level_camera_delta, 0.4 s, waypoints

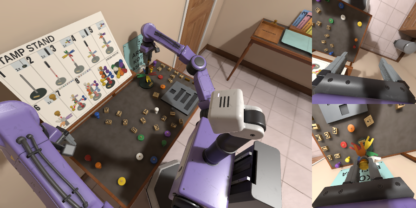R -7 686 851, 0 100 0, -63 0 -78, 28. L -250 477 135, 0 100 0, -41 0 -91, 94. Base. Camera 1673, 6 81 58, 100 -8 0

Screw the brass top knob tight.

R499500500500617501472 L500500500 B500500500
